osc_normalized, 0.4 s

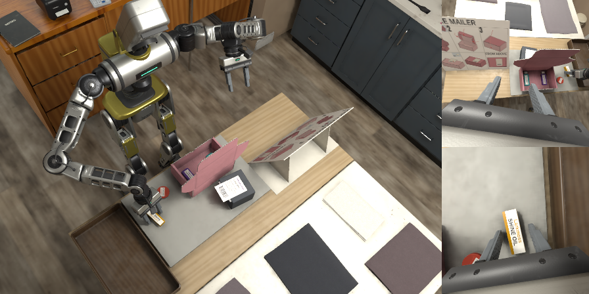R 492 -268 32, 34 5 -94, 15 -99 0, 53. L 385 222 395, 56 -15 -82, -26 -97 0, 60. Base. Camera 995 -516 1546, -33 38 -86, 64 76 9

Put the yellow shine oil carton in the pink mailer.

[0.001, 0.000, 0.005, 0.000, 0.000, 0.000, 0.76, 0.000, 0.000, 0.000, 0.000, 0.000, 0.000, -0.08, 0.000, 0.000, 0.000]
